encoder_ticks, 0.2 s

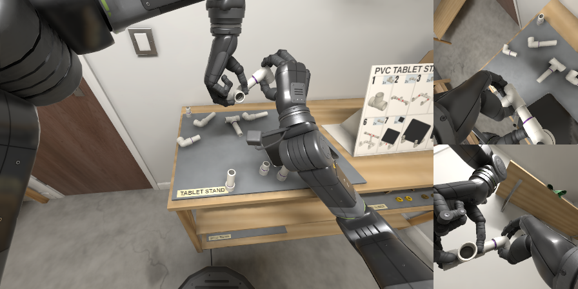R joints 53 30 -34 131 -26 -54 64, 561 -126 275, 97 21 -15, 17 -10 98, 27, tips 14 26 124, 23 67 125, 6 68 125, -10 43 56, -22 42 51. L joints 135 1 -104 54 129 -102 146, 530 -51 229, -1 -60 -80, 7 -80 59, 31, tips 15 -21 124, 24 -72 126, 6 -62 123, -10 -43 56, -22 -41 51. Torso joints 176. Base. Head 0 35. Camera 169 -1 409, 71 0 -71, 0 -100 0
2654,2392,1663,3533,1754,1436,2776,27,14,26,124,23,67,125,6,68,125,-10,43,56,-22,42,51,3590,2055,862,2666,3512,884,3709,31,15,-21,124,24,-72,126,6,-62,123,-10,-43,56,-22,-41,51,176,0,0,2048,2048,2445

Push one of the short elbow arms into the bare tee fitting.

2653,2379,1654,3537,1746,1419,2768,12,16,49,117,22,56,122,6,58,122,-10,43,56,-21,41,51,3590,2052,862,2661,3512,882,3708,16,17,-31,122,22,-62,124,6,-63,123,-10,-43,56,-22,-41,51,176,0,0,2048,2047,2447
